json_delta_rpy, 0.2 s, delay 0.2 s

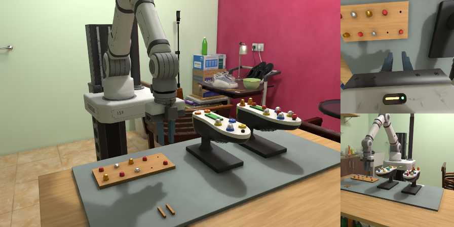R 603 -58 134, -1 1 -100, 4 100 1, 23. Base. Camera 1236 -423 445, -82 49 -30, 52 85 -2

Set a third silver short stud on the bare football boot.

{"arm": {"position": {"x": -16.9, "y": -27.2, "z": -20.6}, "rotation": {"roll": 0.2, "pitch": -0.1, "yaw": 18.9}}}
